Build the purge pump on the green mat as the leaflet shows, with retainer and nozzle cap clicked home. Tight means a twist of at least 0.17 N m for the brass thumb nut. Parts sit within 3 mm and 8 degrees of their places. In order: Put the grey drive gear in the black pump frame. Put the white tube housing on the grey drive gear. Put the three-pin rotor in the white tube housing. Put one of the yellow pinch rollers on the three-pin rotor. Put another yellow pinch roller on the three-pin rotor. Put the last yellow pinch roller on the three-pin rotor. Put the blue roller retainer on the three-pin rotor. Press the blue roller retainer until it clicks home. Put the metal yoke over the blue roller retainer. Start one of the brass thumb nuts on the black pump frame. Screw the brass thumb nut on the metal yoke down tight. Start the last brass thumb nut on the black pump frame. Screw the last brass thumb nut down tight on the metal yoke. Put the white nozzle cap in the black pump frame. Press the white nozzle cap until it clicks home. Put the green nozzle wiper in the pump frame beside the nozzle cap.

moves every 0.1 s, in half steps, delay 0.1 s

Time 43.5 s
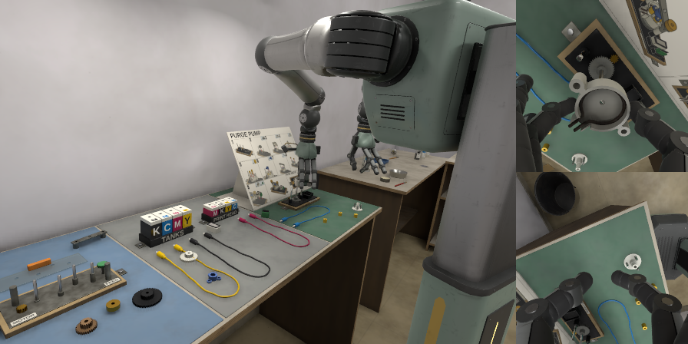C515 R612571552500600500553500415019t500481645i523602629m500518646r477602629e677465544 L553581535500600500491500600051t500536645i523422645m500467646r477422645e513476482

hold
L497498498
L495496496
hold
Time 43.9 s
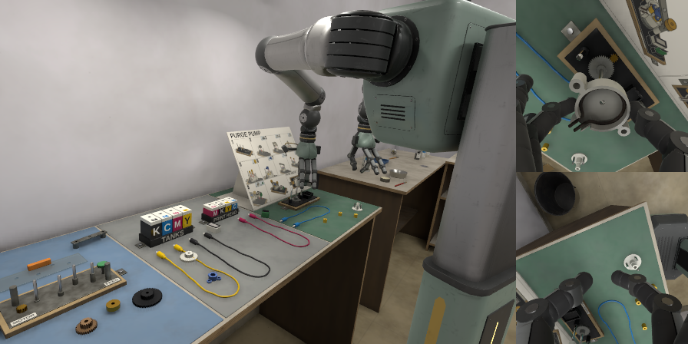C515 R612571552500600500553500415019t500481645i523602629m500518646r477602629e677465544 L553581535500600500491500600051t500536645i523422645m500467646r477422645e513476482

L498498496
hold
hold
L489500494500502500500
L480502493498502499500
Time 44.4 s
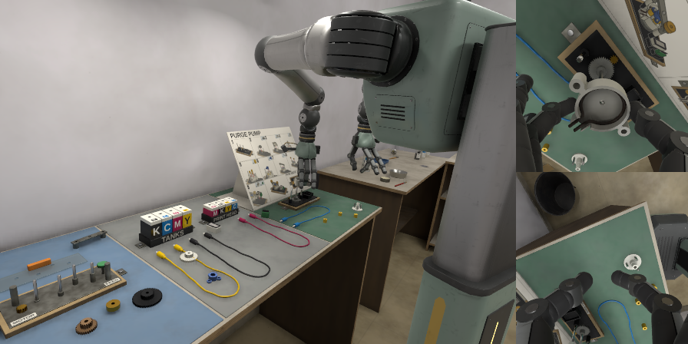C515 R612571552500600500553500415019t500481645i523602629m500518646r477602629e677465544 L552581535500600500491500600051t500536645i523422645m500467646r477422645e512476482

L478504493
L480506493498502499500
L489504494
hold
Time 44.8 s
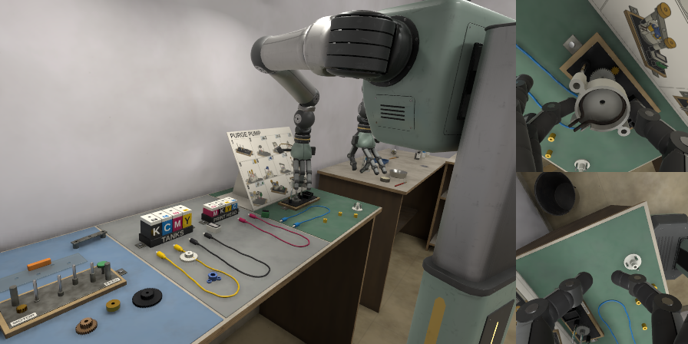C515 R612571552500600500553500415019t500481645i523602629m500518646r477602629e677465544 L548583534501600499492501600051t500536645i523422645m500467646r477422645e510477481

hold
hold
hold
L501500496501498498500
hold
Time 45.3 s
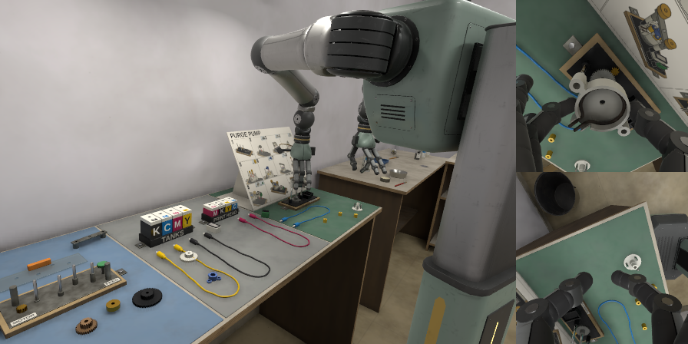C515 R612571552500600500553500415019t500481645i523602629m500518646r477602629e677465544 L549583534501600499492501600051t500536645i523422645m500467646r477422645e510477481

L501502496500500500500
L500504497
L500508497
L500508497
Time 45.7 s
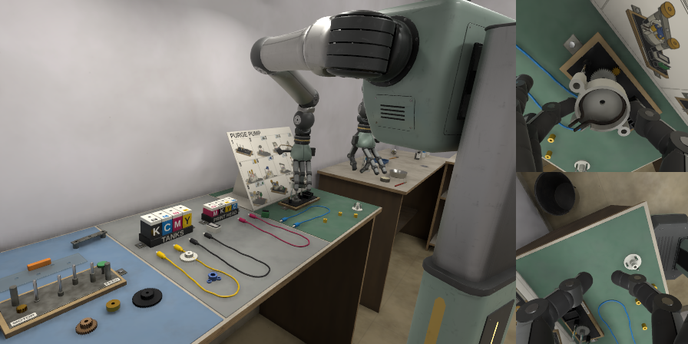C515 R612571552500600500553500415019t500481645i523602629m500518646r477602629e677465544 L549584534501600499492501600051t500536645i523422645m500467646r477422645e510478481

L500508497
L500510497
L500510497
L500508497
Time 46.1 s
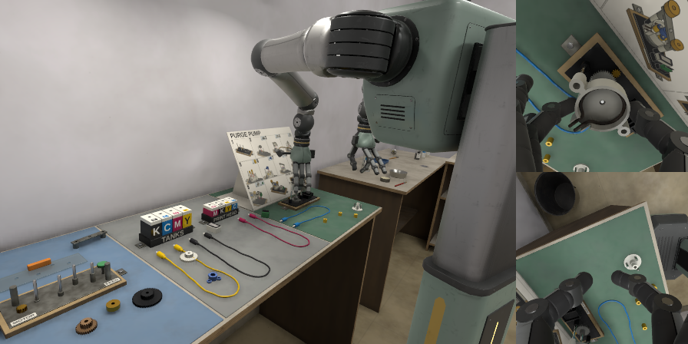C515 R612571552500600500553500415019t500481645i523602629m500518646r477602629e677465544 L549586534501600499492501600051t500536645i523422645m500467646r477422645e511479481

L500508497
L500508497
L500508497
L500510497
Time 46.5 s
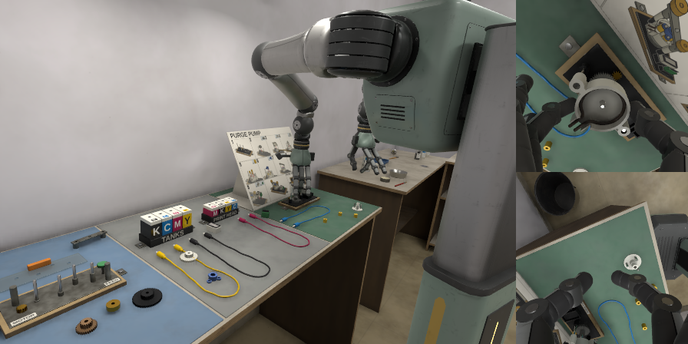C515 R612571552500600500553500415019t500481645i523602629m500518646r477602629e677465544 L549588534501600499492501600051t500536645i523422645m500467646r477422645e511481481

L501510496
L501510496
L500508497
L500508497
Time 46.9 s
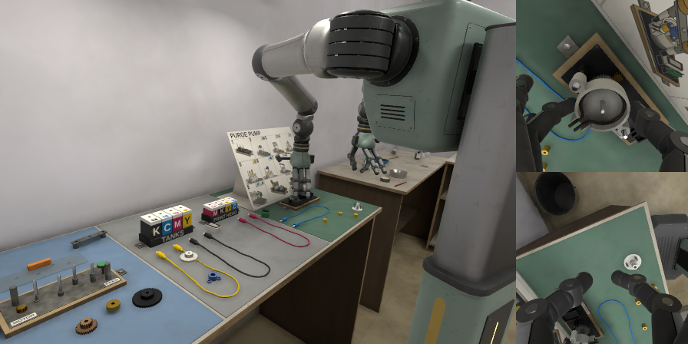C515 R612571552500600500553500415019t500481645i523602629m500518646r477602629e677465544 L549591534501600499492501600051t500536645i523422645m500467646r477422645e512482481

L500508497
L500510497
L500510497
L500510497
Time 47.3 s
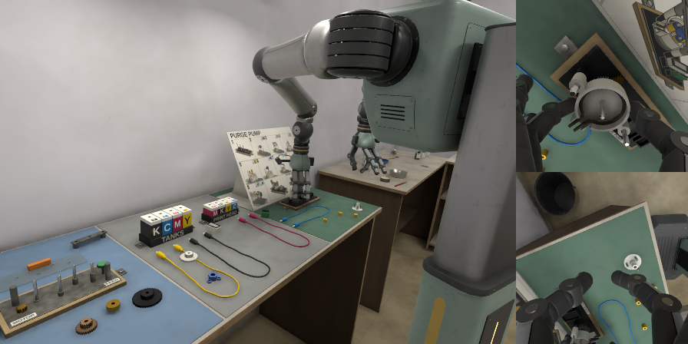C515 R612571552500600500553500415019t500481645i523602629m500518646r477602629e677465544 L549594534501600499492501600051t500536645i523422645m500467646r477422645e512484481

L500508497
L500504497
hold
hold
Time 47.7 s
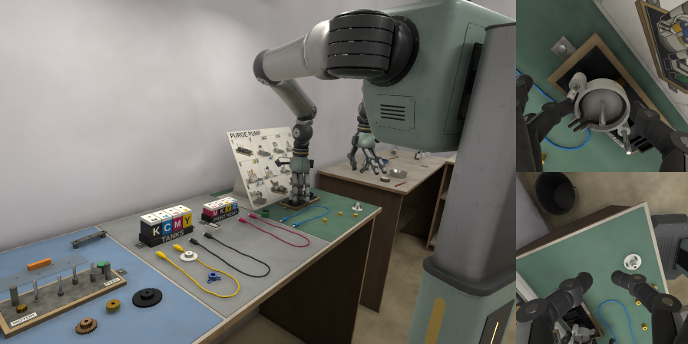C515 R612571552500600500553500415019t500481645i523602629m500518646r477602629e677465544 L549595534501600499492501600051t500536645i523422645m500467646r477422645e513485481

R501502483500508500500 L500498497t500493499m500511498
R501506466500518500500 Lt500499500m500501500
R503510444500528500500 Lt500501500m500499500
R502518428500536500500 Lt500501500
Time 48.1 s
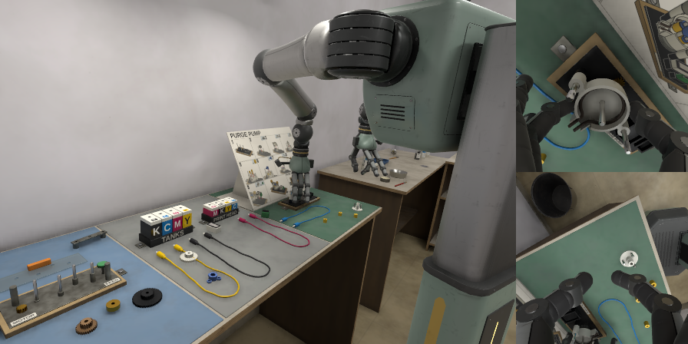C515 R612573545500600500542500409019t500481645i523602629m500518646r477602629e678466544 L549595534501600499492501600054t500537645i523422645m500465647r477422645e512485481

R503536421500540500500 L500496497t500501500
R502554428500536500500 L500494497t500501500m500499500
R501564456500524500500e474534511 L500478497t500505500i500498499m500495500r500498499
R499564482 L498458496t500508500i500487493m500492500r500487493
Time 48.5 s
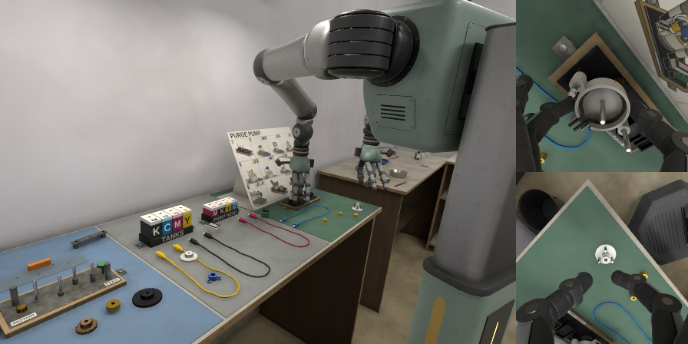C515 R613582532500600500519500402019t500481645i523602629m500518646r477602629e675472545 L549594533501600499492501600056t500538645i523422645m500464646r477422645e512485481

R499550494 L496432495t500506500i500482489m500494500r500482489
R500532497 L491414488t500503500i500482488m500497500r500482488
R500514497 L470414467i500488491r500488491
L447430441i500492494r500492494e431448455
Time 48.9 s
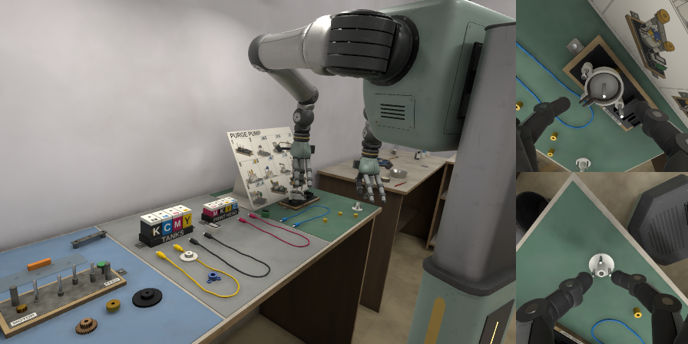C515 R613592531500600500518500402019t500481645i523602629m500518646r477602629e672478547 L547579532501600499492501600069t500544645i523404634m500458647r477404634e508476480

L426460426e421464442
L415486417i500498498r500498498e420480433
L413498413499500502500i500499499r500499499
L415498414
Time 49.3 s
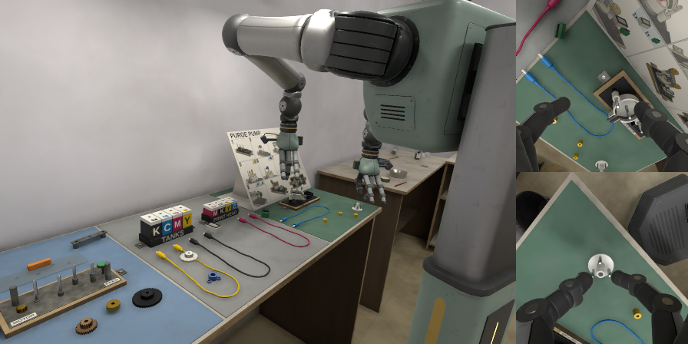C515 R613592531500600500518500402019t500481645i523602629m500518646r477602629e672478546 L529571514501600500492500600069t500544645i523400631m500458647r477400631e487467463

L416498415i500497497r500497497
L416500415
R500498497 L423500420500500500500
L433500433
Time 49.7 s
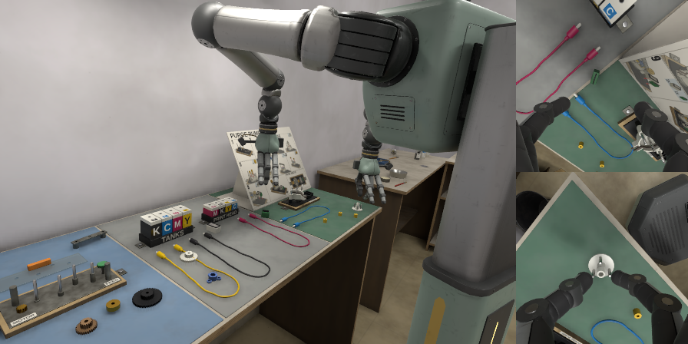C515 R613592531500600500518500402019t500481645i523602629m500518646r477602629e672478546 L513571498501600500492500600069t500544645i523400631m500458647r477400631e476466448

L452500451i500498498e478496450
L470498470500500503500
L487498485i500496496
Li500496496
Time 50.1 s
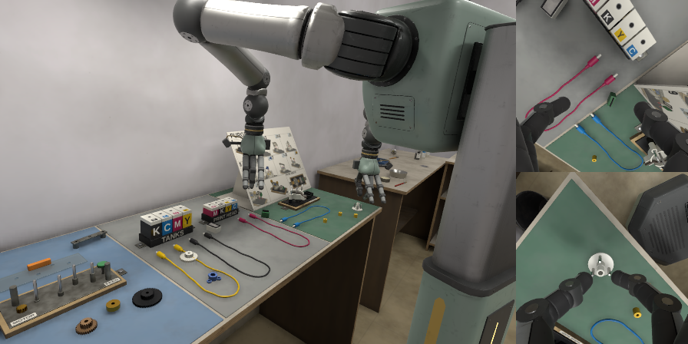C515 R613592531500600500518500402019t500481645i523602629m500518646r477602629e672478546 L503571489500600500492500600069t500544645i523400632m500458647r477400631e469466434

Li500497497
hold
hold
Li500497498
hold
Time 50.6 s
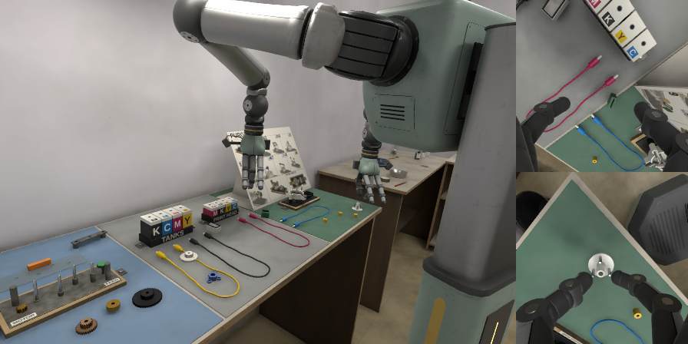C515 R613592531500600500518500402019t500481645i523602629m500518646r477602629e672478547 L503571489500600500492500600069t500544645i523401632m500458647r477400631e469466434

Li500497497
hold
hold
R500512500500502500500
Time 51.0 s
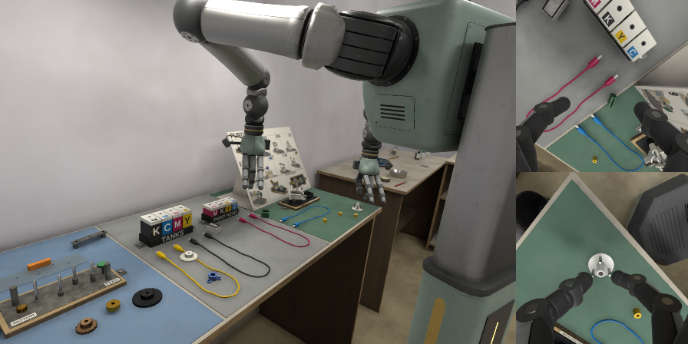C515 R613592531500600500518500402019t500481645i523602629m500518646r477602629e672478547 L503571489500600500492500600069t500544645i523398630m500458647r477400631e469466434

R499526502500504500500
R499530502e493530500
R499526502e506532499
R501524498
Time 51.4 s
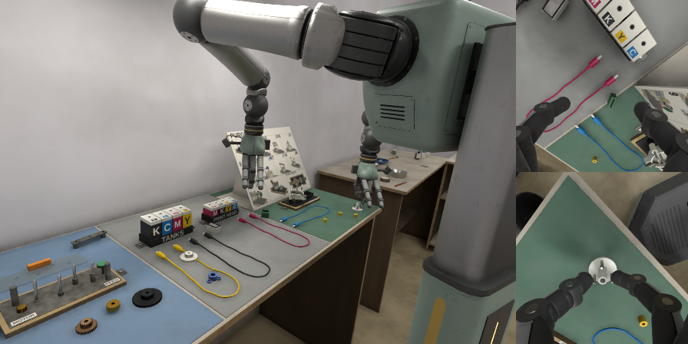C515 R612598531500600500516500401019t500481645i523602629m500518646r477602629e671484546 L503571489500600500492500600069t500544645i523398629m500458647r477400631e469466434

R501520498
R501512498 L501498498
R501504498
hold
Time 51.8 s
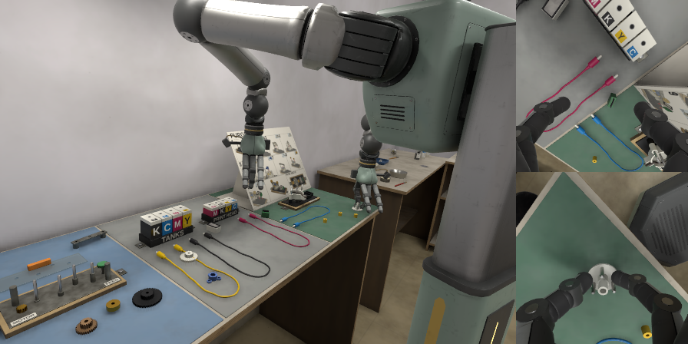C515 R612601532500600500516500401019t500481645i523602629m500518646r477602629e671486546 L503571489500600500492500600069t500544645i523398629m500458647r477400631e469466434

hold
R501500498t500503500m500497500
Rt500504500m500496500
Rt500504500m500496500
Rt500504500m500496500
Rt500504500m500496500
Rt500504500m500496500
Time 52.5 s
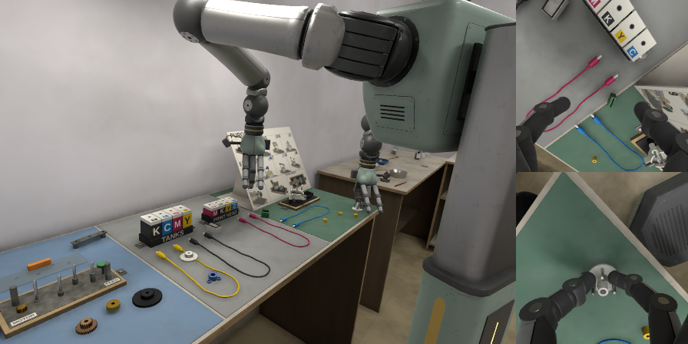C515 R613602532500600500516500401011t500485645i523602629m500514646r477602629e671486546 L503571489500600500492500600069t500544645i523398629m500458647r477400631e469466434

Rt500504500m500495500
Rt500504500m500495500
Rt500504500m500495500
Rt500500501m500499500
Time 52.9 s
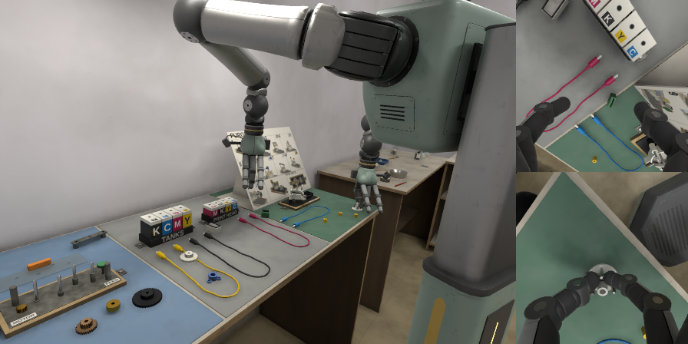C515 R613602531500600500516500401002t500489645i523602629m500509647r477602629e671486546 L503571489500600500492500600069t500544645i523398629m500458647r477400631e469466434

Rt500502499i500499501m500495498r500499501
R501500498t500506497i500495504m500490495r500495504
Ri500494505r500494505
Rt500507497i500494505m500490496r500494505
R500496497t500504499i500494505m500494498r500494505
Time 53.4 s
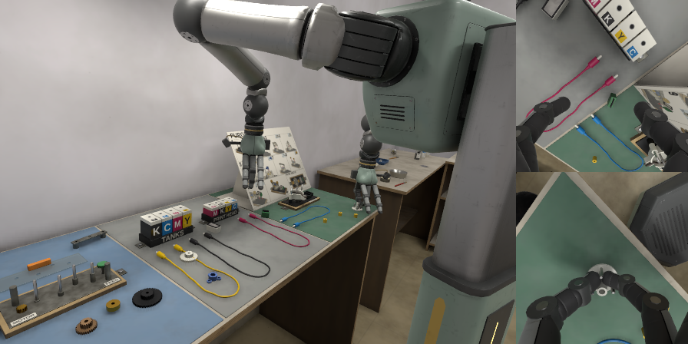C515 R613602532500600500516500401000t500490645i523599632m500507646r477599632e671486546 L503571489500600500492500600069t500544645i523398629m500458647r477400631e469466434

R500478497t500503499i500493505m500496498r500493505
R501456498i500494504m500495498r500494504
R501428498
R497408498
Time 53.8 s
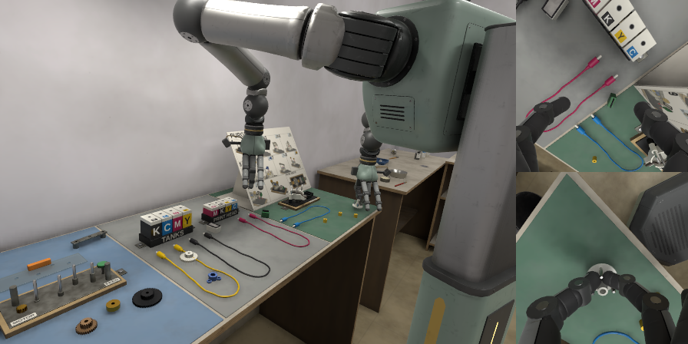C515 R613595531500600500516500401000t500490645i523591638m500508647r477591638e674481546 L503571489500600500492500600069t500544645i523398629m500458647r477400631e469466434

R471406498500496500500
R439420501500492500500e446452511
R408454505501488498500t500504498i500498501m500493497r500498501e404466517
R387486506500486497500m500494498e382490515
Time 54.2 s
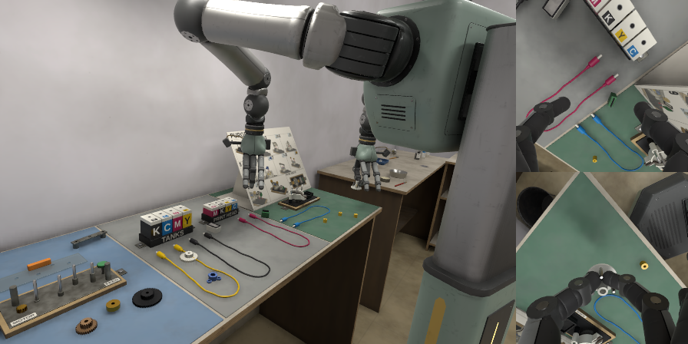C515 R606578532499600500519500402000t500490645i523590639m500508647r477590639e670473547 L504571489499600500492500600069t500544645i523398629m500458647r477400631e469465434

R377498506498486499500t500503499i500499500m500495498r500499500e376500508
R377498506500486500500i500501499r500501499
R381498504502484501500i500502499r500502499
R386498503502484501500
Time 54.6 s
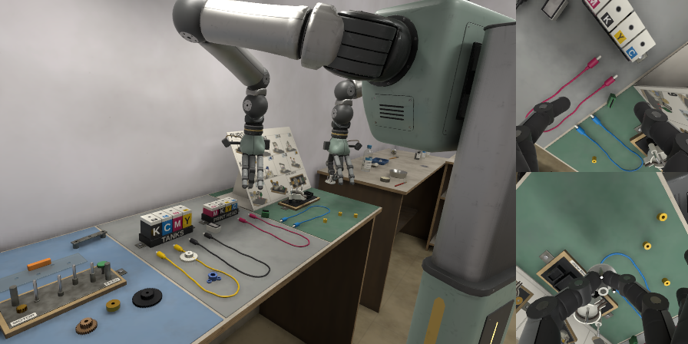C515 R579576534501600500529500404000t500490645i523588639m500508647r477588639e644472549 L503571489500600500492500600069t500544645i523398629m500458647r477400631e469465434

R392498506500486503500
R406502504500488503500
R439514504500492500500
R473522502500496500500i500501500r500501500
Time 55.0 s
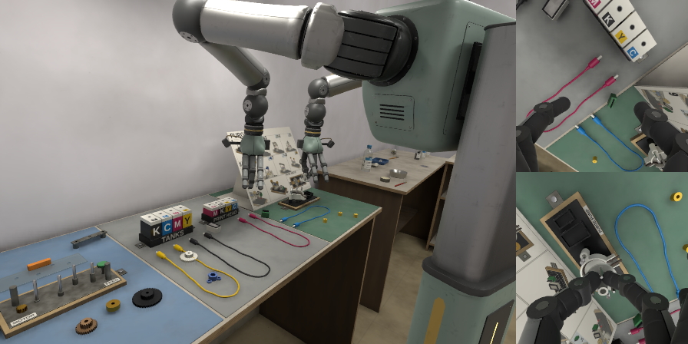C515 R554577535500600500540500409000t500490645i523590639m500508647r477590639e619474543 L503571489500600500492500600069t500544645i523398629m500458647r477400631e469465434

R494514501
R503504500
Ri500501499r500501499
hold
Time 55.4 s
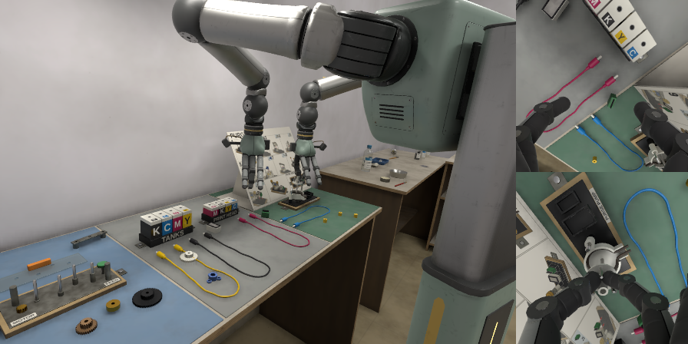C515 R552580535500600500541500409000t500490645i523591638m500508647r477591638e618475543 L503571489500600500492500600069t500544645i523398629m500458647r477400631e469465434

hold
R501500498497506500500i500499500r500499500
R501502498496510499500
R503504500494512498500
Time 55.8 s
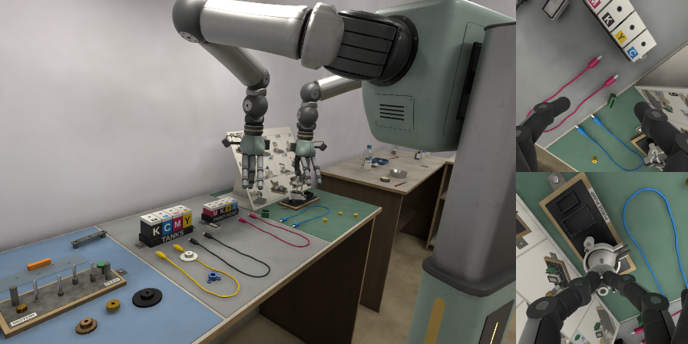C515 R552580535500600499538498408000t500490645i523591638m500508647r477591638e618476543 L503571489500600500492500600069t500544645i523398629m500458647r477400631e469465434

R503504500494512498500
R503508500496508499500
R503512500
R503510500
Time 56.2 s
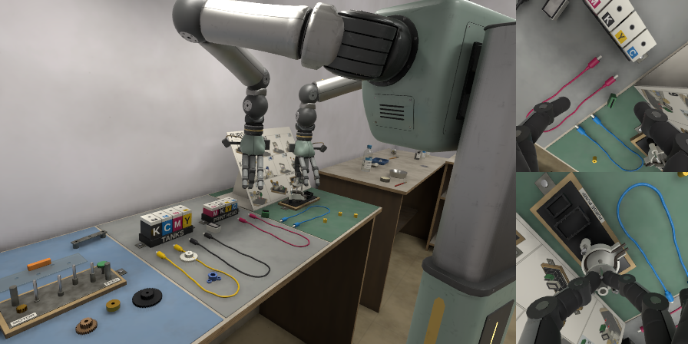C515 R552582535501600495532495405000t500490645i523590638m500508647r477590638e618478542 L503571489500600500492500600069t500544645i523398629m500458647r477400631e469465434

hold
hold
hold
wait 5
R503500500497500500500
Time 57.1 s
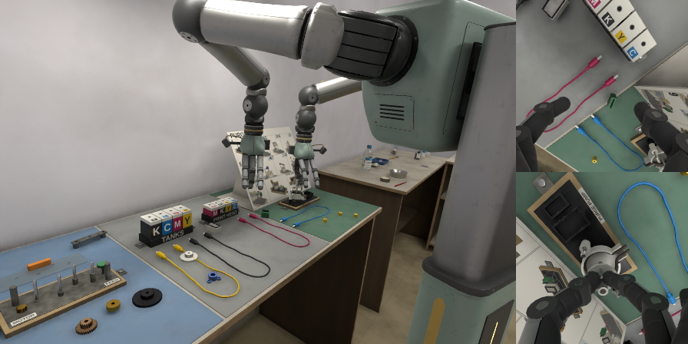C515 R552583535501600495532495405000t500490645i523590638m500508647r477590638e617479542 L503571489500600500492500600069t500544645i523398629m500458647r477400631e469465434

R503502500
R504506498
R504508498e491500498
R503508500
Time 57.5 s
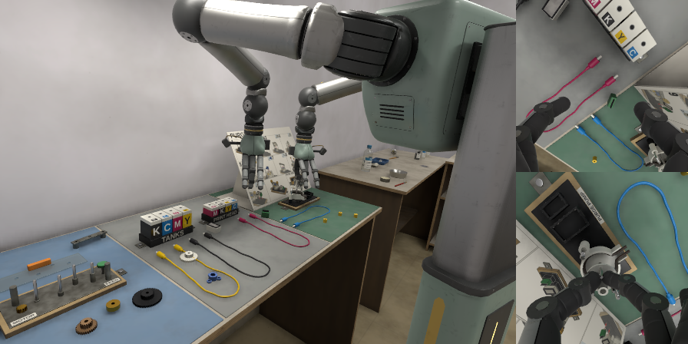C515 R552585535501600494532493406000t500490645i523590638m500508647r477590638e618479542 L503571489500600500492500600069t500544645i523398629m500458647r477400631e469465434

R503508500
R503510500
R503508500
R501508498
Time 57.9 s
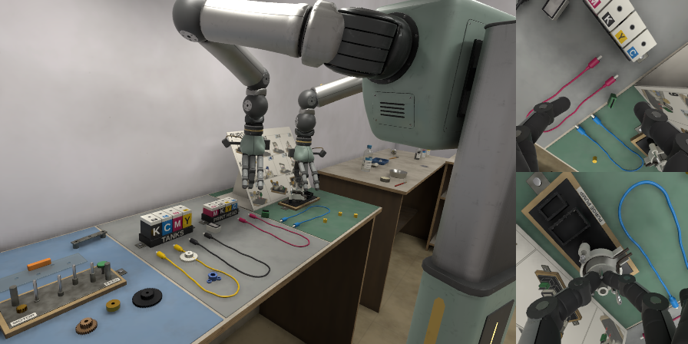C515 R552587535501600494532493406000t500490645i523590638m500508647r477590638e617480542 L503571489500600500492500600069t500544645i523398629m500458647r477400631e469465434

R501508498
R504508498
R504508498
R503508500
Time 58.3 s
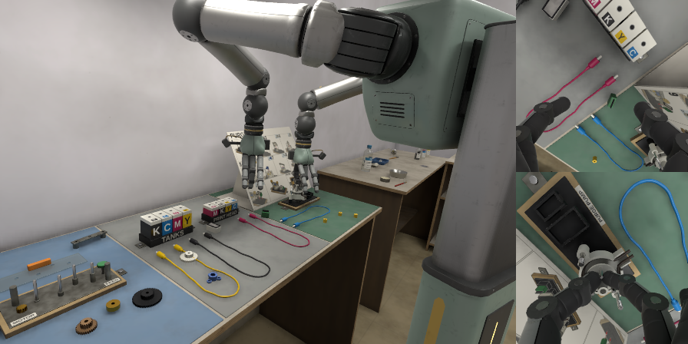C515 R552589535501600494532493406000t500490645i523590638m500508647r477590638e616481542 L503571489500600500492500600069t500544645i523398629m500458647r477400631e469465434

R503508500
R503508500
R503508500
R503508500
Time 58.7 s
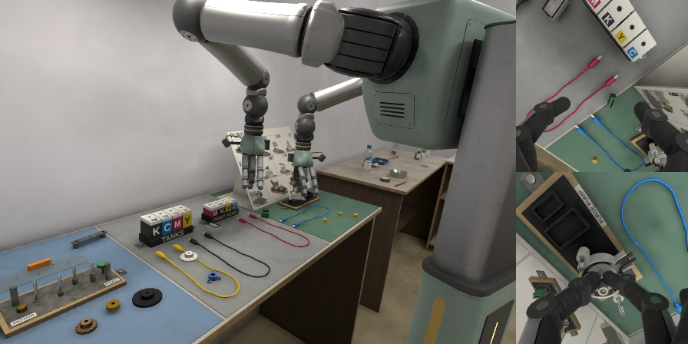C515 R552591535501600494532494406000t500490645i523590638m500508647r477590638e616482542 L503571489500600500492500600069t500544645i523398629m500458647r477400631e469465434

R502510497
R502508497
R503506500
hold
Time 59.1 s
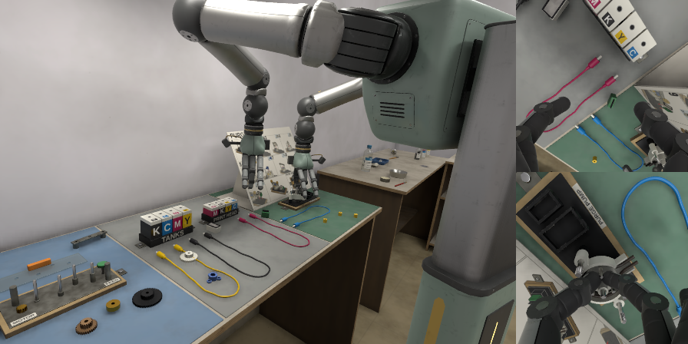C515 R552593535502600494532493406000t500490645i523590638m500508647r477590638e616484541 L503571489500600500492500600069t500544645i523398629m500458647r477400631e469465434

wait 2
R501498498t500502499m500496498 Lt500498500m500502500r500498498
R501496498t500501500m500499500 L503496500t500495500m500505500
Rt500499500m500501500 Lt500491500m500509500
Lt500489500m500511500r500497497
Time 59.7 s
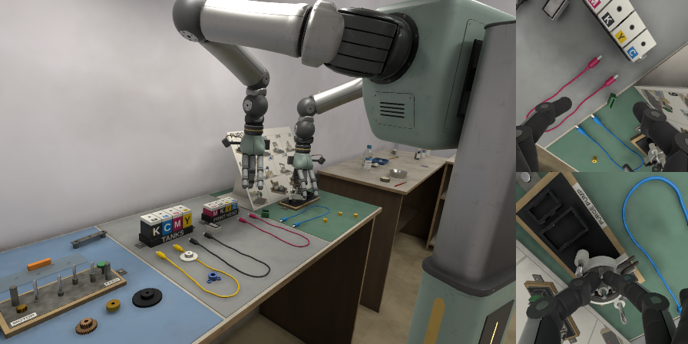C515 R552593535501600494532494406001t500490645i523590638m500508647r477590638e616484541 L503571489500600500492500600063t500542645i523398629m500461647r477401632e469465434

Rt500499500m500501500 Lt500488500m500511500
R503494500t500498500m500501500 Lt500488500m500512500
R503478500t500497500m500503500 Lt500488500m500511500
R504456498t500493500i500504497m500507500r500504497 Lt500497499m500504499r500497497
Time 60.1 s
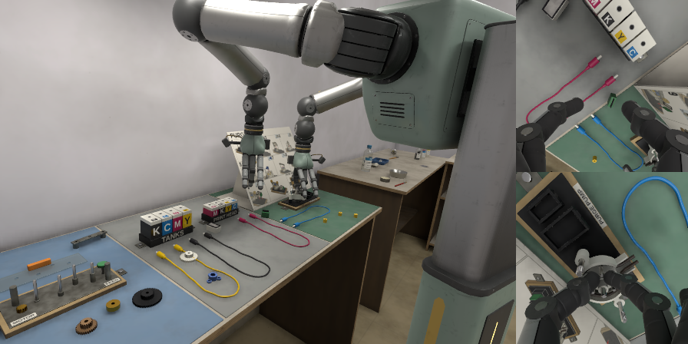C515 R552591535501600494532494406005t500488645i523590638m500510647r477590638e616483542 L503571489500600500492500600034t500527645i523398629m500476647r477401632e469465434

R516432492t500491500i500508495m500510500r500508495 Lt500493498i500504503m500510497r500499499
R533420483i500508495r500508495 Lt500498500i500499500m500502500r500496496
R566442467503500500500t500495500i500507495r500507495 Lt500499500i500499499r500496496
R597474453504500501500i500504496r500504496 Lt500495499i500501501m500506498r500497497
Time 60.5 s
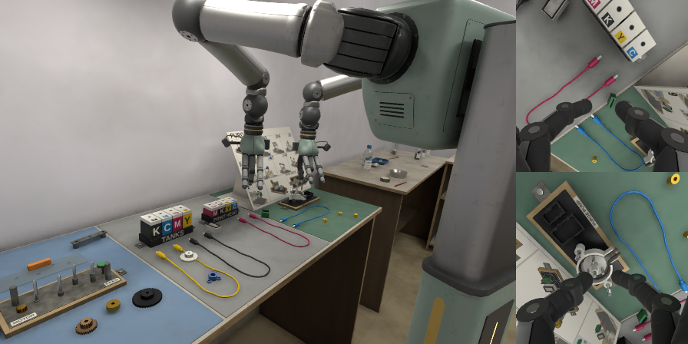C515 R559577532501600495532495405022t500480645i523600632m500519647r477600632e625475545 L503571489500600500492500600025t500523644i523398630m500481646r477402633e469465434

R610492446504500501500e583490521 Lt500499501i500499499m500499501r500495496
R613498445503502500500i500502498r500502498 Lt500498500i500499500m500503500r500496496
R611502444503502500500i500504496r500504496 Lt500494499i500504503m500509498r500498498
R608504444503500500500i500504496r500504496 Lt500500501i500499500m500498501r500496496
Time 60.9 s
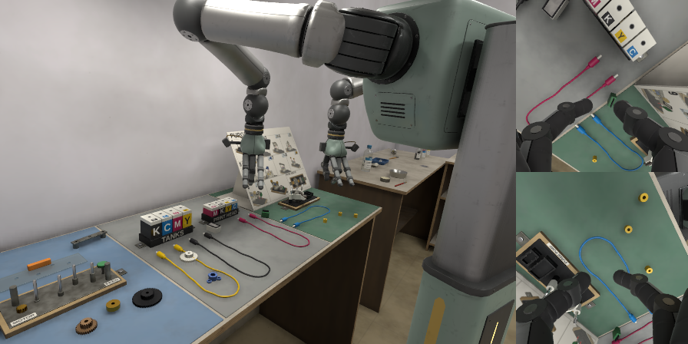C515 R580576522500600498531498405024t500479645i523599632m500520647r477599632e639473548 L503571489500600500492500600021t500521644i523398629m500483646r477401632e469465434

R604516446503500500500 Lt500501501r500497498
R593536451503500500500 Lr500495495
R559562469e528544499 Lr500496496
R521580489e501550498
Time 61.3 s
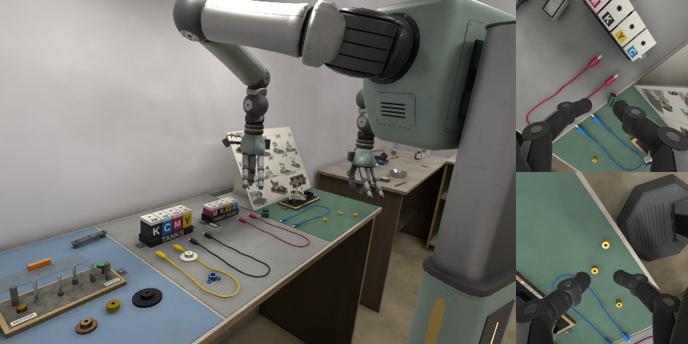C515 R601582511500600500531500405024t500479645i523599633m500520647r477599633e654478549 L503571489500600500492500600022t500521645i523397629m500481647r477400631e469465434

R504570498500500500500i500504496r500504496 Lm500499500
R501546498
R501520498
R501504498i500504496r500504496
